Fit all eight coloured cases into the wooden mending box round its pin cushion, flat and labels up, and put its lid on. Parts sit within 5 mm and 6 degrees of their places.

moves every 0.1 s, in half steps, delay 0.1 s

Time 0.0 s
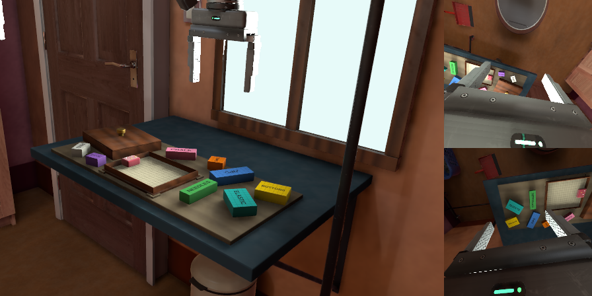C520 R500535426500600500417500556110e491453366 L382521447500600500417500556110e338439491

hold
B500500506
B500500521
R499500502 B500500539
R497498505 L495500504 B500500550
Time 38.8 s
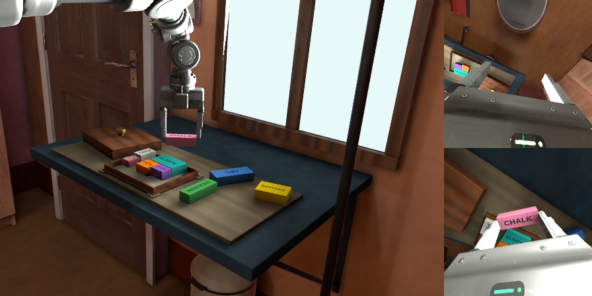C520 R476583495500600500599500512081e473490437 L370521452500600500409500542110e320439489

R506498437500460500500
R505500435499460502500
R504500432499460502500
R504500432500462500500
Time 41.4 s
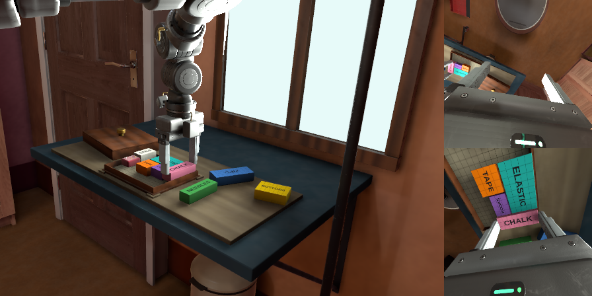C520 R479593462500600500564500577081e493490413 L370521452500600500409500542110e320440489

hold
R498500499500500500500
hold
R500500500
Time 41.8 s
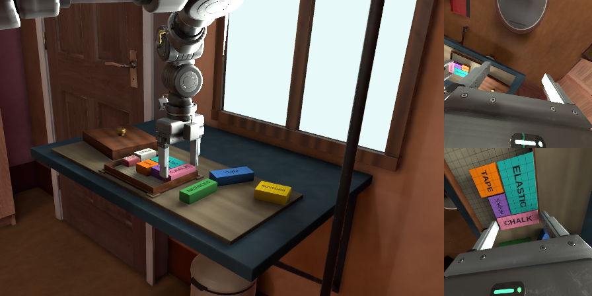C520 R479594462500600500563500577088e493490413 L370521452500600500409500542110e320440489

hold
hold
hold
R500486500
R500474500500502500500
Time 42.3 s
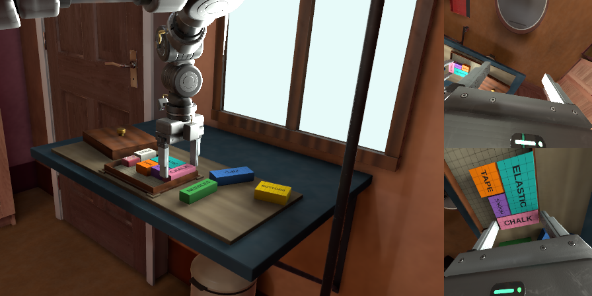C520 R479593462500600500563500577088e493490412 L370521452500600500409500542110e320440489

R508462497500510500500
R517460493500520500500
R535470489500530500500
R549490485500536500500
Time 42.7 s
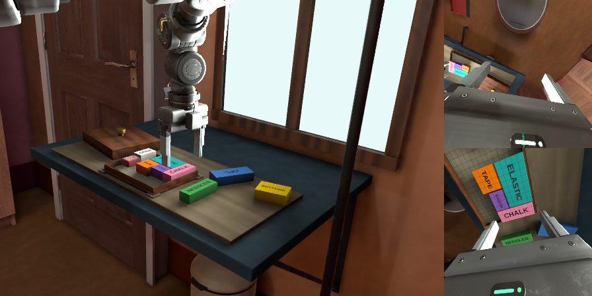C520 R483586461500600500573500568088e495486408 L370521452500600500409500542110e320440489

R558500483500538500500
R561500482500538500500
R562500481500538500500
R563500479500536500500
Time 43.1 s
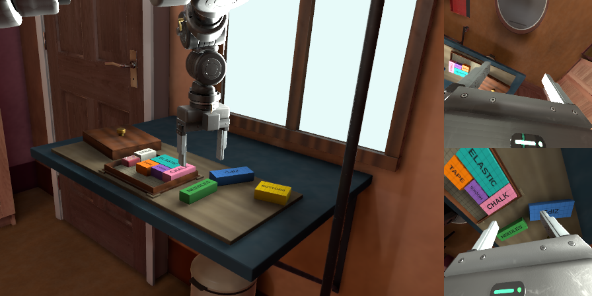C520 R495585457500600500589500546088e498488402 L370521452500600500409500542110e320440489

R565500480498536499500e508500480
R564500482498538499500e508506480
R561498482500538500500e509520482
R563500479500538500500
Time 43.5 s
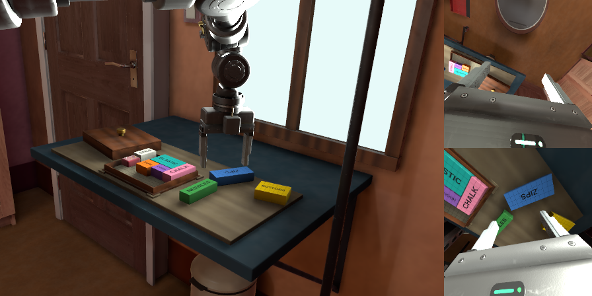C520 R508585453499600500598501520088e500490398 L370521452500600500409500542110e320440489

R565500480501536498500
R563502479499536497500
R564498482500538500500
R561500482500538500500
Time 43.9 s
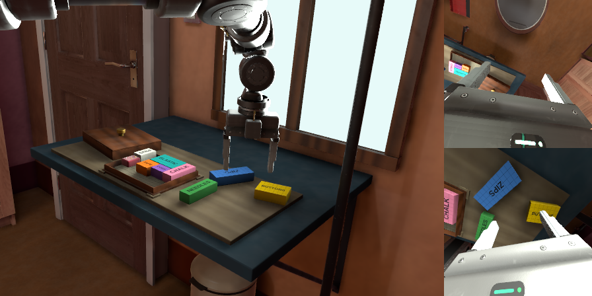C520 R521585449499600500600500494088e501492396 L370521452500600500409500542110e320439489

R556506484500538500500
R548514487499536497500
R534514491499530497500
R522512493500524500500
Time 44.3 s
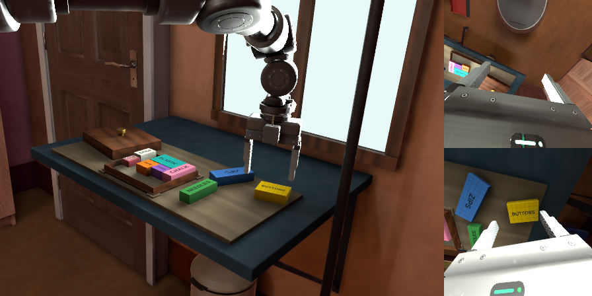C520 R532588446500600500595500469088e501496398 L370521452500600500409500542110e320439489

R511506497500514500500
R504504497
hold
hold
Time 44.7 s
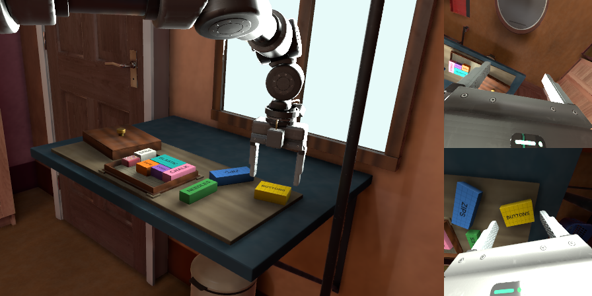C520 R533589445500600500593500463088e500497398 L370521452500600500409500542110e320439489

hold
R500508500
R500516500
R500524500
R499524502
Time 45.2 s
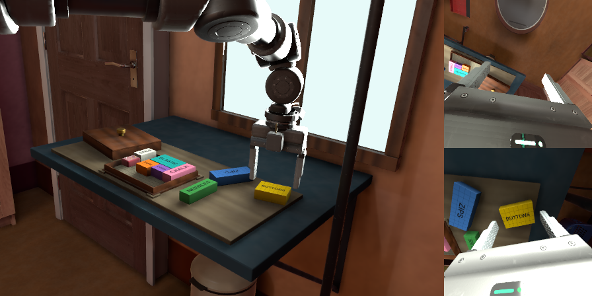C520 R533592445500600500593500463088e500499399 L370521452500600500409500542110e320439489

R499520502
R499512502
hold
hold
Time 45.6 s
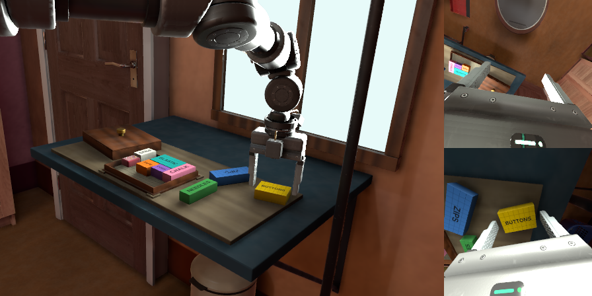C520 R533595445500600500593500463088e500501400 L370521452500600500409500542110e320439489

R501500498503500499480
hold
R500500500500500500500
hold
